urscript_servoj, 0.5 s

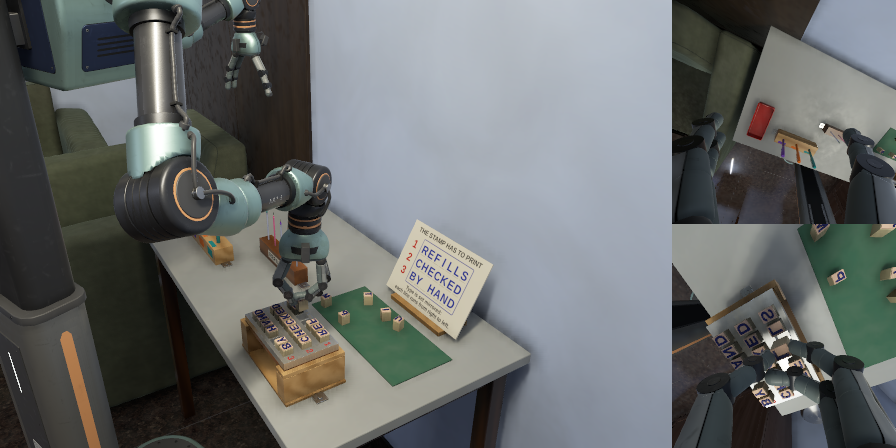R joints -33 25 114 23 -82 55, 235 -321 131, -4 3 -100, 70 -71 -5, 2, tips 0 -18 145, 12 13 145, -12 -12 128. L joints 53 0 55 0 -108 90, 656 237 375, 0 0 -100, 0 -100 0, 126, tips 0 75 145, 12 -74 147, -12 -74 147. Torso joints 922. Base. Camera -433 -934 733, 70 56 -44, 62 -78 -1
servoj([-0.5683, 0.4296, 1.9936, 0.4031, -1.4231, 0.9626]) # right
rq_move(252) # right
set_thumb([0.000, -0.018, 0.145]) # right
set_index([0.012, 0.013, 0.145]) # right
set_middle([-0.012, -0.012, 0.128]) # right
servoj([0.9277, -0.0002, 0.9532, -0.0015, -1.8812, 1.5709]) # left
rq_move(0) # left
set_thumb([0.000, 0.075, 0.145]) # left
set_index([0.012, -0.074, 0.147]) # left
set_middle([-0.012, -0.074, 0.147]) # left
set_torso([0.922])
set_base([0.000, 0.000, 0.0000])

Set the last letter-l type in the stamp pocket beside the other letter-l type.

servoj([-0.5369, 0.4013, 1.9321, 0.3956, -1.4255, 0.9197]) # right
rq_move(254) # right
set_thumb([0.000, -0.013, 0.144]) # right
set_index([0.012, 0.007, 0.143]) # right
